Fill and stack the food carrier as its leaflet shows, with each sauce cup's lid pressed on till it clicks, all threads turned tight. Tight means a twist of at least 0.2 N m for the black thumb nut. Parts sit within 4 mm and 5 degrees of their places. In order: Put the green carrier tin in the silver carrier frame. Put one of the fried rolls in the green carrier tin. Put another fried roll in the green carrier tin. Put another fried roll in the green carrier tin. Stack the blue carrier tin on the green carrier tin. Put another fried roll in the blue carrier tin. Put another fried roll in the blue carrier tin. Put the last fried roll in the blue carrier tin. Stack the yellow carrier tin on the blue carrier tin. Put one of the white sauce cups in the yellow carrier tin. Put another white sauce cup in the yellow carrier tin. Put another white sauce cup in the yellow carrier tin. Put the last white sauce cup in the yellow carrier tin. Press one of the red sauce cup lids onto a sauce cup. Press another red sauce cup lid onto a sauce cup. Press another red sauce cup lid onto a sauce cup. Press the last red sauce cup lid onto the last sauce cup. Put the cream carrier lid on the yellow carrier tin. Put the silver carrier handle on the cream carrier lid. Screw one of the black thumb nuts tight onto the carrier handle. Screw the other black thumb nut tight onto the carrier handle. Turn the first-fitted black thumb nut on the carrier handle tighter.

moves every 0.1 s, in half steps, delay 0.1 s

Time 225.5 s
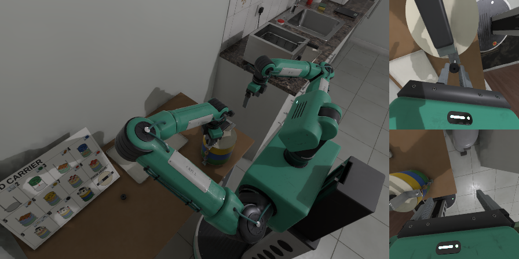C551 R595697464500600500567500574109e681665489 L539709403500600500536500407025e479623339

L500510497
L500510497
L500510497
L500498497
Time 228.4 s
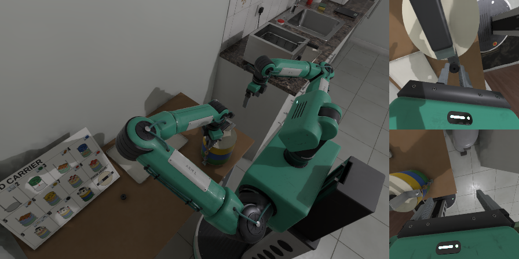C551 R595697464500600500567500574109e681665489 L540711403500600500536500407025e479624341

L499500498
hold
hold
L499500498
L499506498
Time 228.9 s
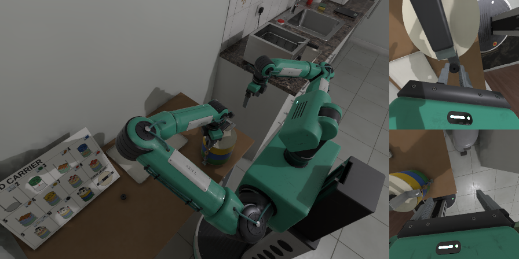C551 R595697464500600500567500574109e681665489 L540711403500600500536500407025e478624341

L499510498
L499510498
L499510498
L499510498
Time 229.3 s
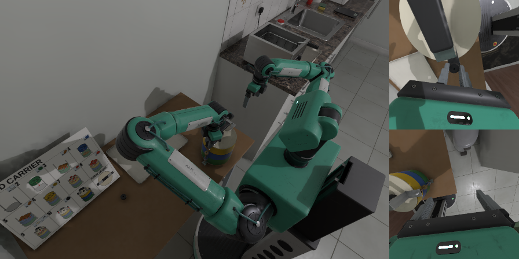C551 R596697464500600500567500574109e681665489 L540714403500600500536500407025e478625342

L499508498
L499498498
L499498498500500500500
hold
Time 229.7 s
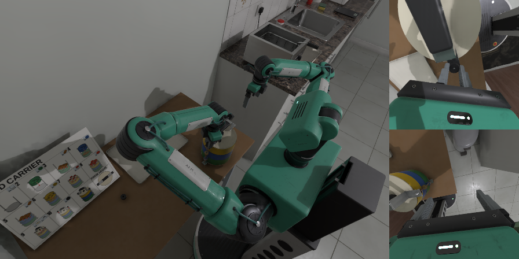C551 R595697464500600500567500574109e681665489 L540714403500600500536500407025e478625342

hold
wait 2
L499500498500550500500
L499502498500600500500
L500502497500616500500
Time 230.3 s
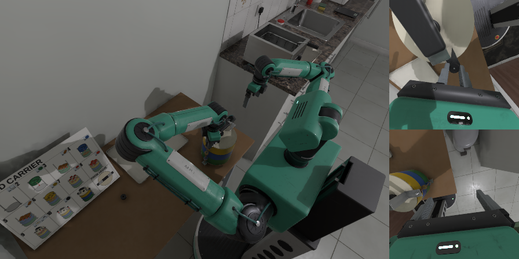C551 R596697464500600500567500574109e681665489 L540714403500600500499500400025e476629342

L500502497500616500500e484538505
L500502497500618500500
L500502497501618502500
L499502496501620502500e486534501
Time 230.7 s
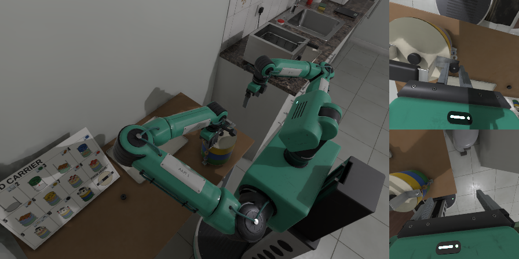C551 R596697464500600500567500574109e681665489 L540714403500600500429500429025e473635342

L499502496500618500500
L499502496498618501500e491528504
L499502496501618502500
L498502497501618502500
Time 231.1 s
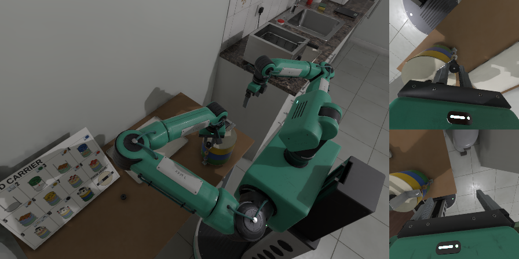C551 R596697464500600500567500574109e681665489 L540714403500600501403500522025e470643343

L498502497500616503500
L498502497500618503500e496522505
L498502497501620502500
L498502497501618502500
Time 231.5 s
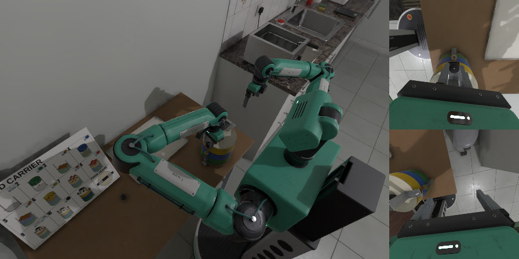C551 R596697464500600500567500574109e681665489 L540714403501600501456500590025e469649343

L498502497501618502500
L498502497501618502500e497520502
L498502497501618502500
L498502497501618502500
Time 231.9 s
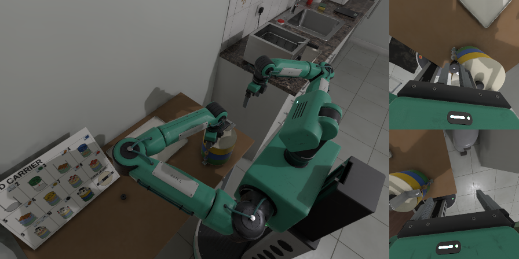C551 R596697464500600500567500574109e681665489 L540714403501600500532499595025e468653344

L498502497501620502500e497522502
L498502497501620502500
L499502498501618502500
L499502498501618502500e498520504
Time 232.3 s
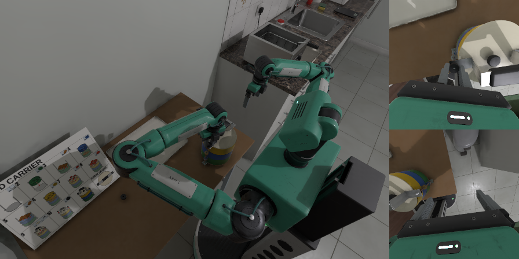C551 R596697464500600500567500574109e681665489 L540714403501600500597499523025e467659344

L499502498500610500500
L499502498501568502500
L499502498501524502500
hold
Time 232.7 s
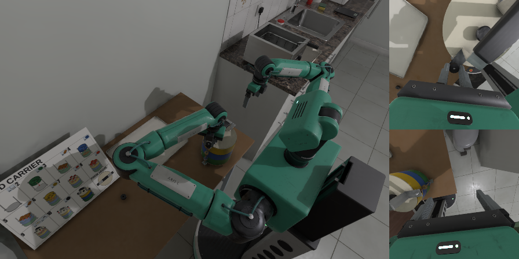C551 R595697464500600500567500574109e681665489 L540714403501600500596499472025e467661345

hold
L500498497500500500500
hold
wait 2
L500500497501452502510
